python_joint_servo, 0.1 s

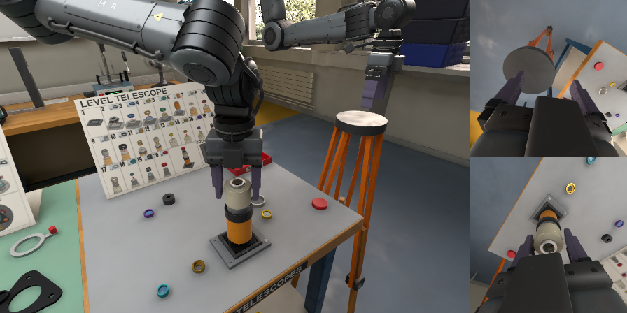R joints 20 40 -38 87 -77 -45 161, 396 -293 991, 0 1 -100, -81 -59 0, 61. L joints 10 -1 -8 92 0 -102 8, 487 184 1078, 0 0 -100, 0 -100 0, 94. Torso joints 724. Base. Camera 654 -563 1272, -61 63 -48, 74 68 -4
right.servo_j([0.344, 0.699, -0.666, 1.512, -1.351, -0.789, 2.806])
right.gripper.move(0.061)
left.servo_j([0.180, -0.026, -0.133, 1.604, -0.007, -1.787, 0.143])
left.gripper.move(0.094)
torso.move(0.724)
base.move(0.000, 0.000, 0.000)

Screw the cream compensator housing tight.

right.servo_j([0.388, 0.726, -0.746, 1.515, -1.326, -0.747, 2.419])
